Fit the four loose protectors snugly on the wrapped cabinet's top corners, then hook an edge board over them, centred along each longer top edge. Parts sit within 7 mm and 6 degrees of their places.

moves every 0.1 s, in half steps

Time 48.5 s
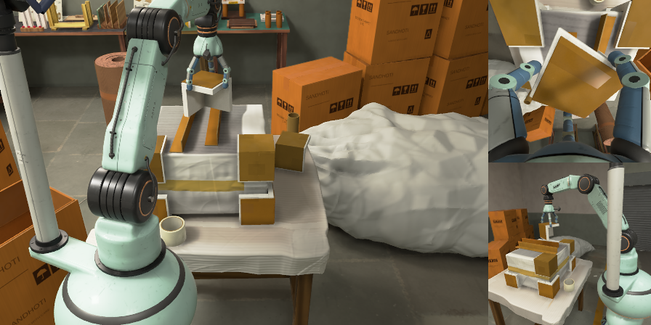C532 R472632587500600500412500547119t500444648i566532648m434533648e451569503

R500500500
hold
hold
hold
B502499503
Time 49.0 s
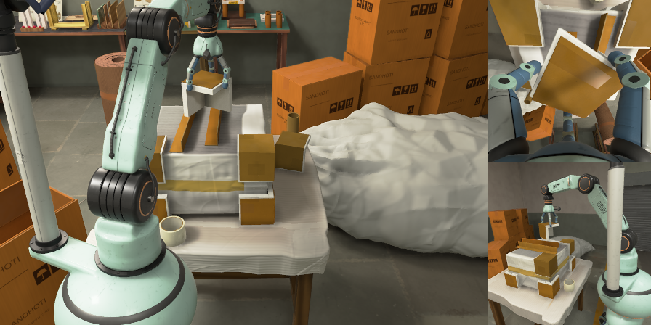C532 R472632587500600500412500547119t500444648i566532648m434533648e451569503

B507495514
B515490528
B523485542
B530481554
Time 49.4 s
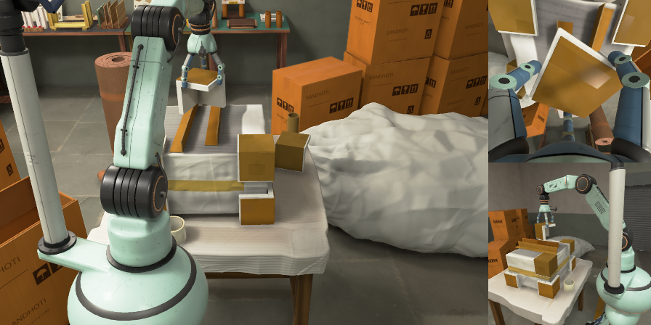C532 R466632595500600500407500538119t500444648i566532648m434533648e452569508

B535479563
B539477570
B539477571
B539477571
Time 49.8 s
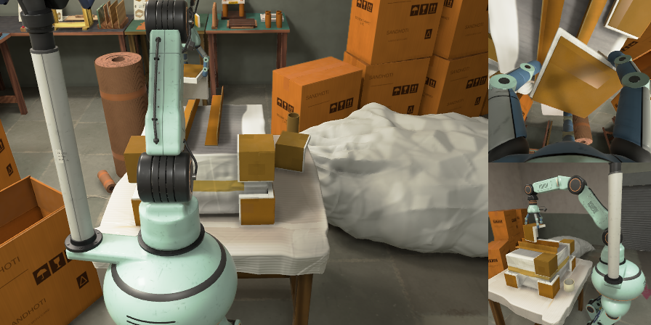C532 R450633610500600500402500518119t500444648i566532648m434533648e455569522

B537478567
B534480561
Ri482497503 B528483551
B521487540
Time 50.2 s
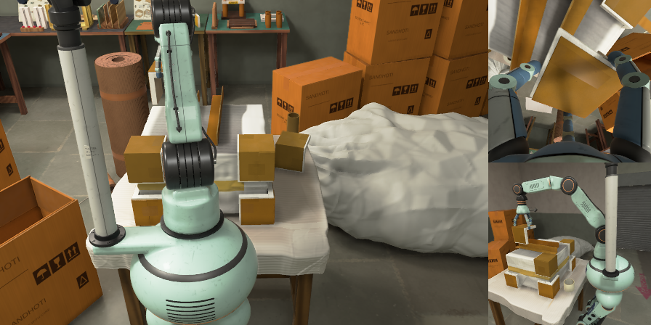C532 R435633620500600500400500500119t500444648i566532648m434533648e455569535

B513492525
B506496510
hold
hold
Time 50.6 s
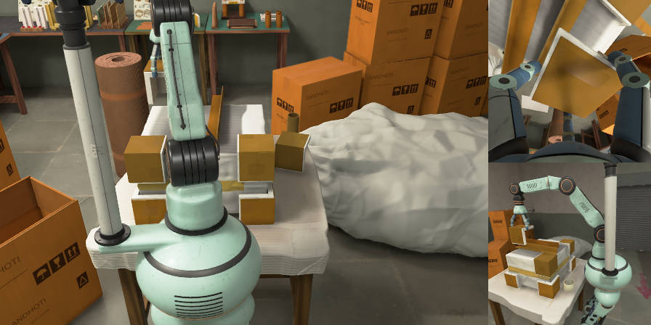C532 R432633621500600500400500497119t500444648i566532648m434533648e455569538

hold
hold
hold
R488510516
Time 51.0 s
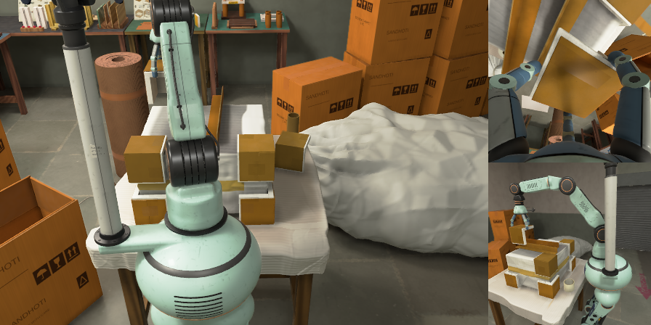C532 R432633622500600500400500497119t500444648i566532648m434533648e455569538

R472524533
R457538549
R452546559
R451548563
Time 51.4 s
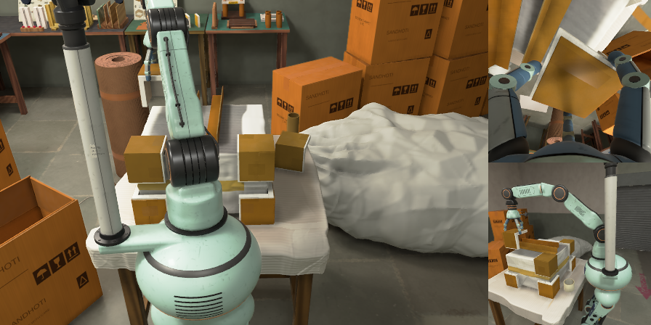C532 R423641633500600500400500497119t500444648i566532648m435533648e450580548

R454550566
R457558563507500502500
R465568555512500505500
R477578539
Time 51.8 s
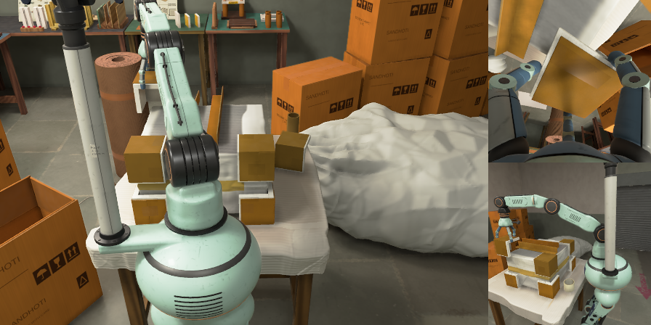C532 R414654645498600504400498497119t500444648i566532648m435533648e444599560

R488586524502500501500
R497586511498498499500
R504576501493500498500
R507558496493500498500
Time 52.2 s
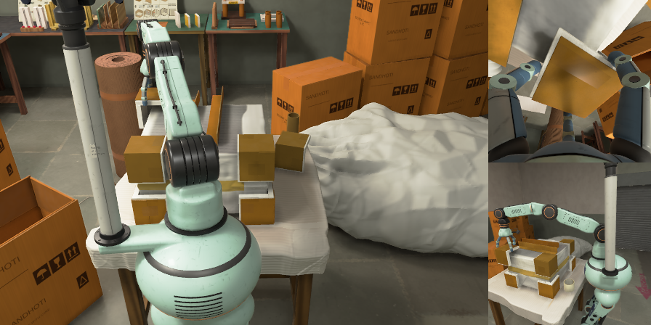C532 R414672647500600500400500497119t500444648i566532648m435533648e442608564

R507538494
R505518495
R501504498
hold
